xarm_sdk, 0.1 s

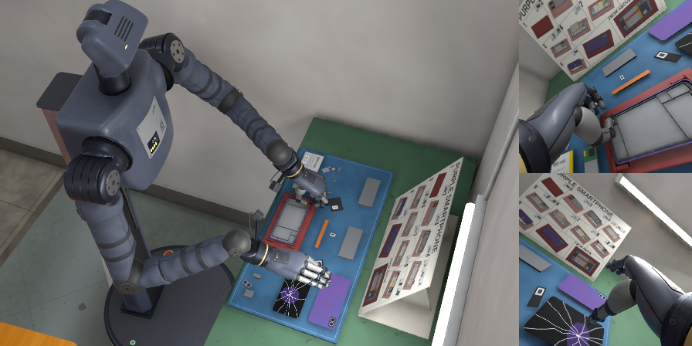R 570 -164 124, 44 5 -90, 90 -1 44, 96, tips 15 -12 123, 21 106 124, 4 106 125, -13 107 122, -28 104 102. L 521 121 40, 0 0 -100, -100 5 0, 10, tips 19 -28 110, 18 -62 108, 7 -44 74, -10 -40 66, -22 -39 60. Camera 719 -955 1548, -20 60 -78, 96 26 -5
right.set_servo_cartesian([569.8, -164.3, 123.6, 154.0, -3.2, 90.7])
right.set_gripper_position(850)
right.move_thumb(15.0, -12.0, 123.1)
right.move_index(21.1, 105.6, 124.2)
right.move_middle(3.9, 106.3, 125.3)
right.move_ring(-12.5, 106.7, 121.6)
right.move_little(-28.1, 104.4, 102.2)
left.set_servo_cartesian([521.5, 121.5, 39.7, 179.9, 0.0, -93.1])
left.set_gripper_position(92)
left.move_thumb(18.7, -27.5, 109.9)
left.move_index(17.8, -62.4, 107.8)
left.move_middle(6.6, -43.5, 73.7)
left.move_ring(-9.8, -40.1, 65.8)
left.move_little(-21.7, -39.0, 59.6)

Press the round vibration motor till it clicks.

right.set_servo_cartesian([568.6, -164.4, 124.3, 153.9, -3.2, 90.7])
right.move_thumb(14.9, -12.0, 123.1)
left.set_servo_cartesian([520.5, 121.5, 45.6, 180.0, 0.1, -93.1])
left.set_gripper_position(77)
left.move_thumb(17.7, -30.5, 107.9)
left.move_index(17.8, -62.3, 107.7)
left.move_middle(6.6, -43.6, 73.9)
left.move_ring(-9.8, -40.1, 65.5)
left.move_little(-21.5, -39.0, 59.6)
